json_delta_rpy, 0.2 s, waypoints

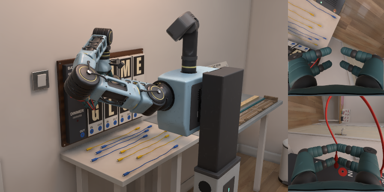R 532 174 278, 3 96 -26, 0 26 97, 0, tips 19 -4 106, 19 6 107, -19 10 107, -19 -9 107. L 320 241 389, 4 1 -100, -43 90 -1, 18, tips 19 17 109, 19 -17 109, -19 -17 109, -19 17 109. Base. Camera -662 1184 741, 60 -75 -27, -78 -63 1

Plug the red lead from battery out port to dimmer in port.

{"right": {"position": {"x": 7.0, "y": 9.2, "z": 14.2}, "rotation": {"roll": 0.1, "pitch": -0.2, "yaw": 0.5}, "thumb": {"thumb_x": 0.0, "thumb_y": 11.7, "thumb_z": -10.9}, "index": {"index_x": 0.0, "index_y": -18.9, "index_z": -19.2}, "middle": {"middle_x": 0.0, "middle_y": -19.2, "middle_z": -17.8}, "ring": {"ring_x": 0.0, "ring_y": 19.3, "ring_z": -18.8}}, "left": {"position": {"x": -0.1, "y": 0.3, "z": -0.1}, "thumb": {"thumb_x": 0.0, "thumb_y": 0.2, "thumb_z": 0.1}, "index": {"index_x": 0.0, "index_y": -0.3, "index_z": 0.2}, "middle": {"middle_x": 0.0, "middle_y": 0.1, "middle_z": 0.4}, "ring": {"ring_x": 0.0, "ring_y": 0.3, "ring_z": 0.2}}, "base": {"forward": 0.2, "left": 0.0, "turn_left": 0.0}}
